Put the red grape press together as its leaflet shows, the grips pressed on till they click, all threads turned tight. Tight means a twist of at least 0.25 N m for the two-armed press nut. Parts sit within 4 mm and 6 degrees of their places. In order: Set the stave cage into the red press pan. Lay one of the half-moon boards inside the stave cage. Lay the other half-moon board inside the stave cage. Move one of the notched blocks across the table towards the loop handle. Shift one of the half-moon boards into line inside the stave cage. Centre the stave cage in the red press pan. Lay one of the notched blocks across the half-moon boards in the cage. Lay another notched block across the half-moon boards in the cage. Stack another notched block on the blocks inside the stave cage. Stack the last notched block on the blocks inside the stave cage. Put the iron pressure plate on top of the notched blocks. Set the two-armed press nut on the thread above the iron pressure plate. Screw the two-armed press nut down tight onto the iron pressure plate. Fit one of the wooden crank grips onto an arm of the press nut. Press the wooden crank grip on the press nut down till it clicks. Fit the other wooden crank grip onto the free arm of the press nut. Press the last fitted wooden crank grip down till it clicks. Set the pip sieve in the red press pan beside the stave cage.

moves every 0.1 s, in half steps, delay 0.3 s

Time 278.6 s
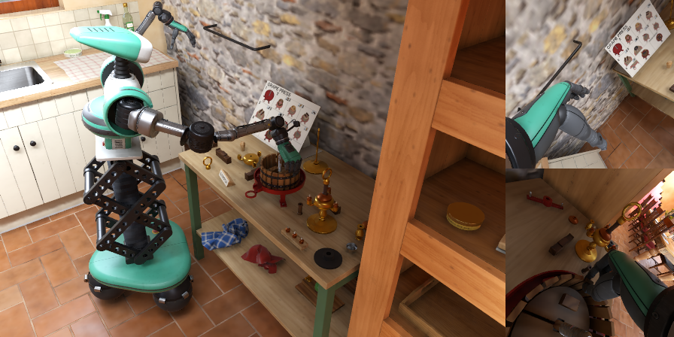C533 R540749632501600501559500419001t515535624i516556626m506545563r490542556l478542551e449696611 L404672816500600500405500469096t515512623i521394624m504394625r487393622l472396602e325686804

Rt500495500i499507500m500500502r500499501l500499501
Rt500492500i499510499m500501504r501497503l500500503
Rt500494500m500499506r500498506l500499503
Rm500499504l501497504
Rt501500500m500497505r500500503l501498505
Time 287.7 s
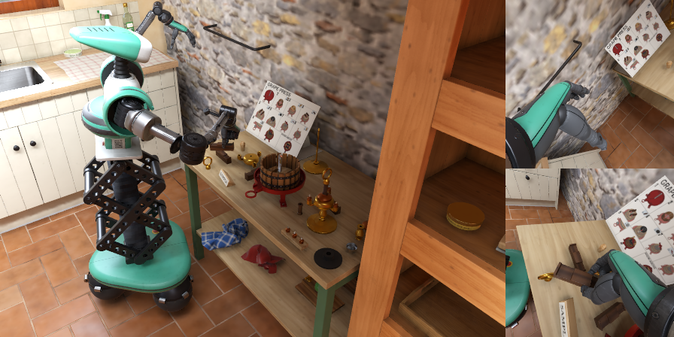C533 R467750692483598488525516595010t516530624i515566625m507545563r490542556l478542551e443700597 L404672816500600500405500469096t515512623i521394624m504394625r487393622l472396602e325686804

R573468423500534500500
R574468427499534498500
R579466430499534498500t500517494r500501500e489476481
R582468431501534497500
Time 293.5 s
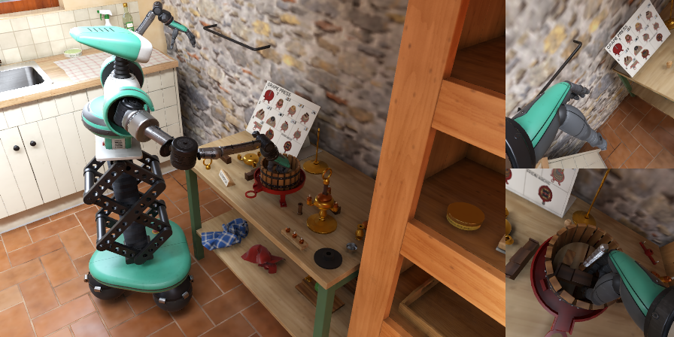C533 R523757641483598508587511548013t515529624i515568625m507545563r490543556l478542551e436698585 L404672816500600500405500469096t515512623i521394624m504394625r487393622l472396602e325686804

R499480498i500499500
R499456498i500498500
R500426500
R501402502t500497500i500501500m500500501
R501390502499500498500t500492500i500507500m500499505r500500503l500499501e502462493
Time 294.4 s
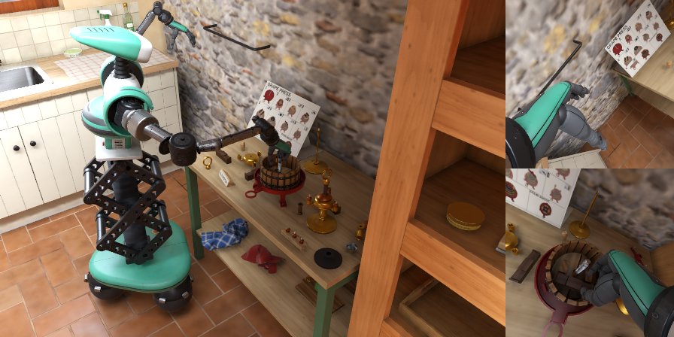C533 R523737641484598508587511547018t515525624i515570625m507544564r490543557l478542551e436692583 L404672816500600500405500469096t515512623i521394624m504394625r487393622l472396602e325686804

R467414539499502492500r500500502l501500504
R449450560499502492500m500500502r500500502l500500502
R438490577501502491500
R433522581501502491500r500499501e493502492
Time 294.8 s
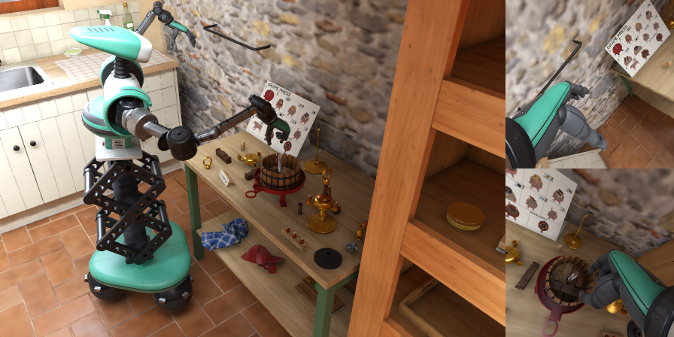C533 R521714643490599508589505546025t515519624i515575625m506543573r490541563l479539557e436685582 L404672816500600500405500469096t515512623i521394624m504394625r487393622l472396602e325686804

R434538578499504492500r500499501
R435546576501504491500
R437554575502502493500
R439556574502502493500r500500501
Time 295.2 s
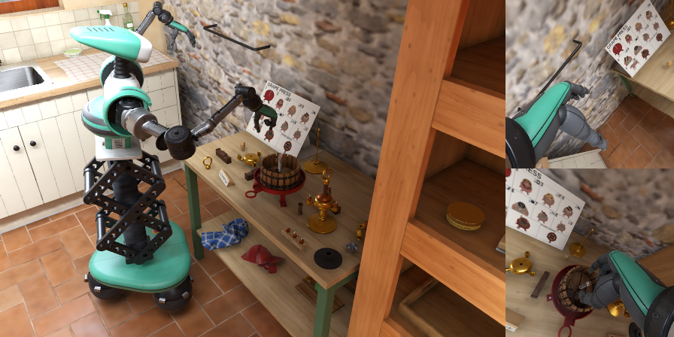C533 R509710658497600508590499544026t515519624i515575625m506543574r490541565l478539559e435684580 L404672816500600500405500469096t515512623i521394624m504394625r487393622l472396602e325686804

R439556574501502491500
R439556573501502491500
R439556573499502492500e522526539
R439558573499502492500e525530548
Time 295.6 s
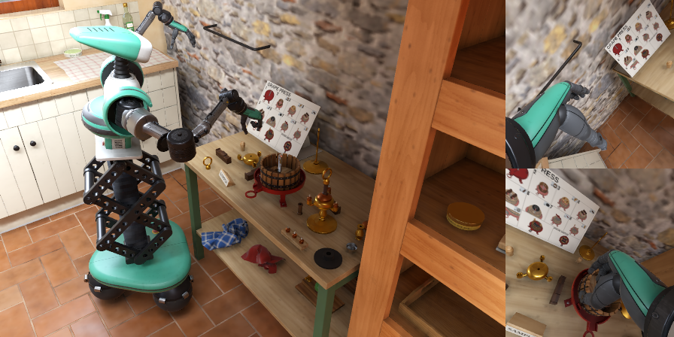C533 R496721674503600509591493542026t515519624i515575625m506543574r490540566l478539559e436688582 L404672816500600500405500469096t515512623i521394624m504394625r487393622l472396602e325686804

R439556573500502489500e524536555
R439558573500504489500e522544562
R439554573501504491500e519544572
R439556573499502492500e515546578
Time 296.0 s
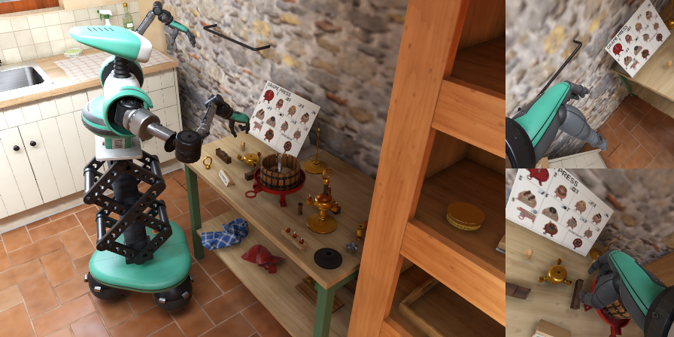C533 R481735692511599508591487540026t515519624i515575625m506543574r490540566l478539559e442697594 L404672816500600500405500469096t515512623i521394624m504394625r487393622l472396602e325686804

R440556572499502492500e510546581
R440558572499502492500e504546583
R445562566500502494500e496546580
R461562546501502496500e490538555
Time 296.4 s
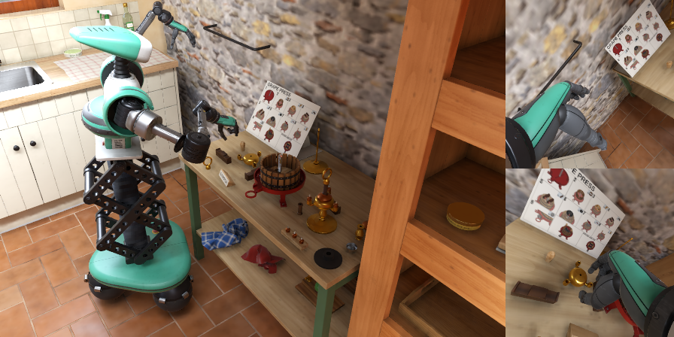C533 R470746705517598508590481538026t515519624i515575625m506543574r490540566l478539559e445704606 L404672816500600500405500469096t515512623i521394624m504394625r487393622l472396602e325686803

R480558522e488528527
R492536507
hold
R500500500
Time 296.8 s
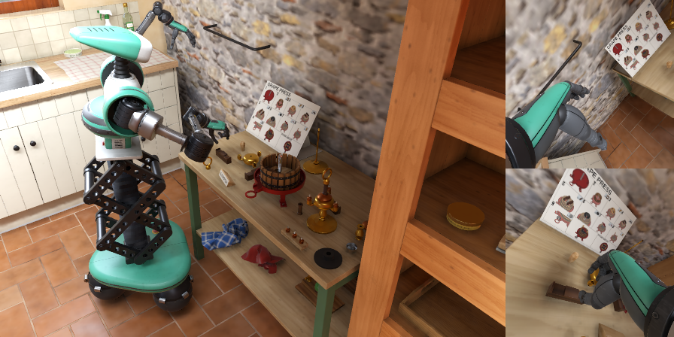C533 R459759719522597507590477537026t515519624i515575625m506543574r490540566l478539559e444713622 L404672816500600500405500469096t515512623i521394624m504394625r487393622l472396602e325686804

hold
hold
hold
R502520499499498498500
R502542499
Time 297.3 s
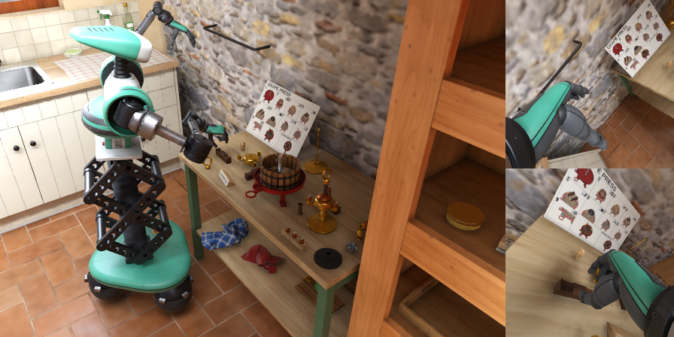C533 R458764720522597507590477537026t515519624i515575625m506543574r490540566l478539559e443715623 L404672816500600500405500469096t515512623i521394624m504394625r487393622l472396602e325686804

R500552500500496500500
R501550502
R502542499e494510502
R500530500
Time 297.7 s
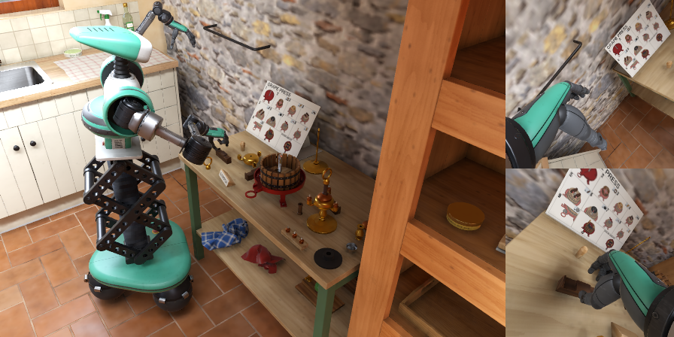C533 R459769720523597507590476538026t515519624i515575625m506543574r490540566l478539559e442717623 L404672816500600500405500469096t515512623i521394624m504394625r487393622l472396602e325686804

R500514500
hold
hold
R500500500t500502500i500498500
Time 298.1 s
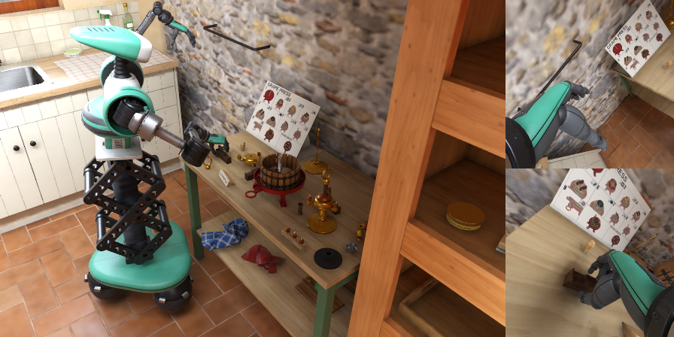C533 R459778720522597508589477539026t515519624i515575625m506543574r490540566l478539559e441720623 L404672816500600500405500469096t515512623i521394624m504394625r487393622l472396602e325686804

Rt500504500i500496500
Ri500496500
Rt500503500i500496500
Rt500503500i500496500
Ri500496500
Rt500503500i500496500
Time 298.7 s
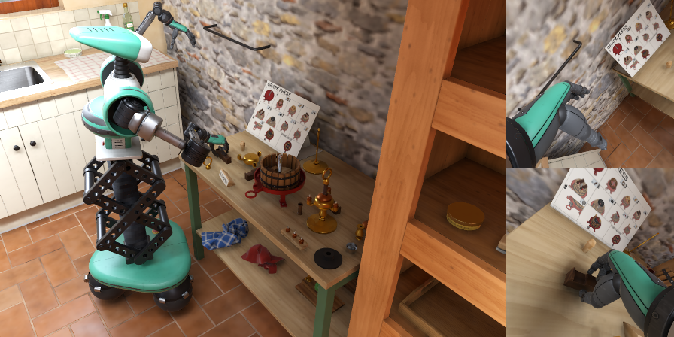C533 R459778720522597508589477539021t516522624i515572625m506543574r490540566l478539559e441720623 L404672816500600500405500469096t515512623i521394624m504394625r487393622l472396602e325686804

Ri499496500
Rt499503500i499495500
Rt499503500i500495500
Rt499499500i500498499
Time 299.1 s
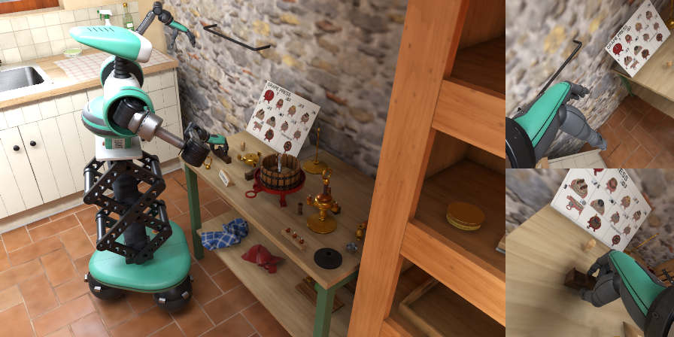C533 R459778720522597508589477539016t516524624i515568625m506543574r490540566l478539559e441720623 L404672816500600500405500469096t515512623i521394624m504394625r487393622l472396602e325686804

Rt501506499i502492498m500500499r500500499l501500499
Rt502514496i503485495m500500497r500500497l501500497
Rt502520494i503482494
Rm500500497r500500497
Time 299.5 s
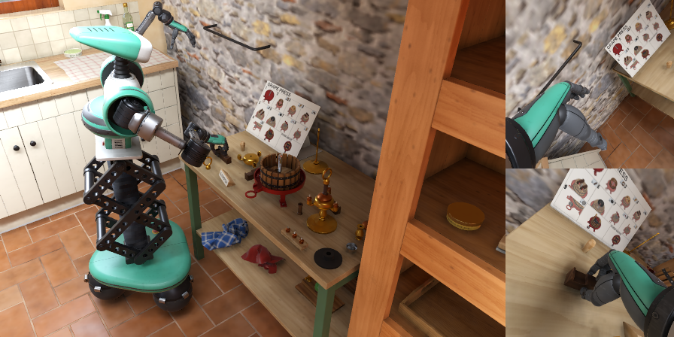C533 R459778720522597508589477539014t515525624i515565625m506543574r490540566l478539559e441720624 L404672816500600500405500469096t515512623i521394624m504394625r487393622l472396602e325686804

Rt502519495i502482494m500500497r500500497l501501497
Rm500500497
Rm500500497r500500497
Rm500500497r500500497l500500498
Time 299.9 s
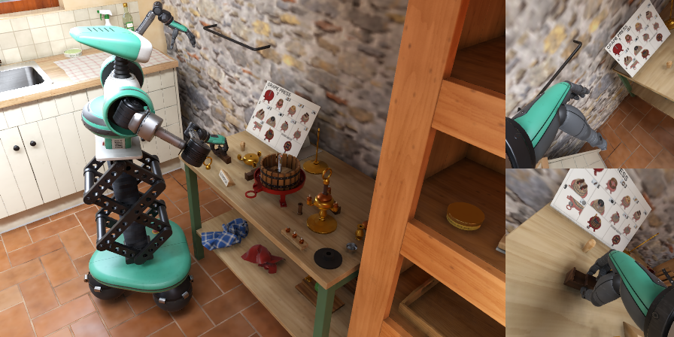C533 R459778720522597508589477539011t515527624i516563625m506543571r490540563l479539557e441720623 L404672816500600500405500469096t515512623i521394624m504394625r487393622l472396602e325686804

R500496500
R500480500m500500497r500501497l500501498
R503460497
R516436486
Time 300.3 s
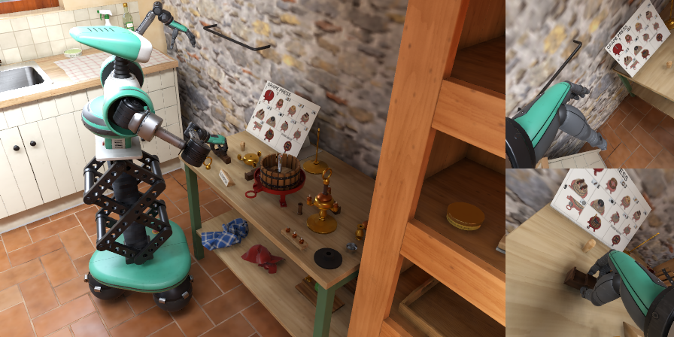C533 R459778720522597508589477539011t516527624i515563625m506543568r490540560l479540554e441720624 L404672816500600500405500469096t515512623i521394624m504394625r487393622l472396602e325686804

R531420474m500501498r500501499l500501499e520458466
R548420462e519448453
R556426455499498503500e514450444
R559428450m500501499r499501499e507452440
